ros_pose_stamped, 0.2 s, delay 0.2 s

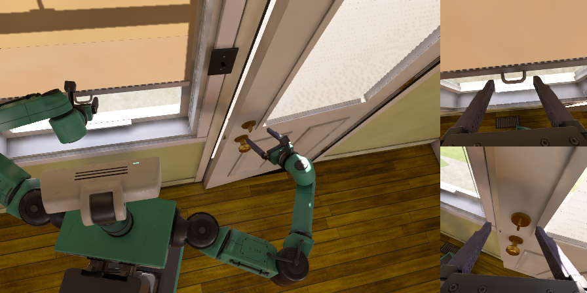R 449 -368 1070, 65 52 -56, 62 -78 0, 80. L 391 210 1194, 65 23 -72, 33 -94 -1, 70. Camera -44 -138 2117, 38 -8 -92, 14 -98 15
right_pose: {position: {x: 0.4489, y: -0.3681, z: 1.0699}, orientation: {x: -0.834, y: -0.291, z: -0.442, w: 0.155}}
right_gripper: {position: 0.0800}
left_pose: {position: {x: 0.3906, y: 0.2098, z: 1.1939}, orientation: {x: -0.915, y: -0.156, z: -0.367, w: 0.066}}
left_gripper: {position: 0.0700}

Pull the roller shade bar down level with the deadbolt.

right_pose: {position: {x: 0.4491, y: -0.3683, z: 1.0697}, orientation: {x: -0.834, y: -0.291, z: -0.442, w: 0.155}}
left_pose: {position: {x: 0.4106, y: 0.2168, z: 1.1618}, orientation: {x: -0.911, y: -0.160, z: -0.375, w: 0.068}}
